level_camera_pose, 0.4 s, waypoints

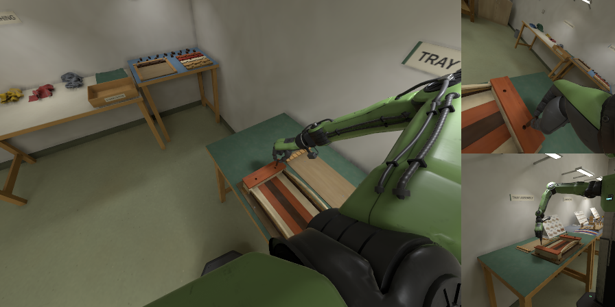R 221 577 423, -1 100 -3, -87 1 49, 0, tips 15 35 124, 17 56 126, 6 43 66, -10 38 58. Base. Head -23 52. Camera 719, 0 78 62, 100 0 0
R555644356499600497413501549000t500500500i500500500m500500500r500500500 B500500500 E500500

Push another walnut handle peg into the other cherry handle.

R555649356498600497413500549000t501507498i501493497
